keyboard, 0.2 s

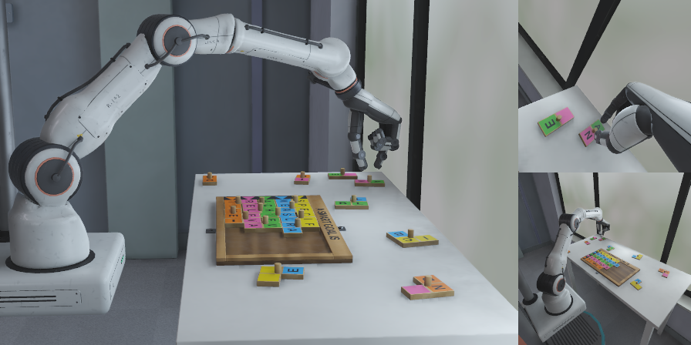R 276 388 1873, 0 100 0, 92 0 40, 8, tips 21 45 177, 22 87 178, 9 62 105, -14 58 94, -30 56 85. Base. Camera 448, 0 22 98, 100 0 0

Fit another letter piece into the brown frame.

> a1 f8 x1
